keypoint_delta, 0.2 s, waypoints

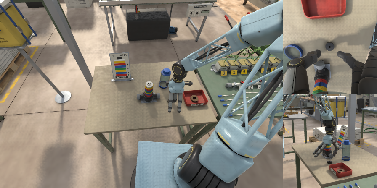R 220 748 510, 0 100 -1, -3 -1 -100, 51, tips 0 -40 176, 30 124 158, 0 34 177, -30 125 157. Camera 828, 0 82 58, 100 0 0

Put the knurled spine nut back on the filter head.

R500500500500500505500500496t500502500i500501498m500502500r500499500
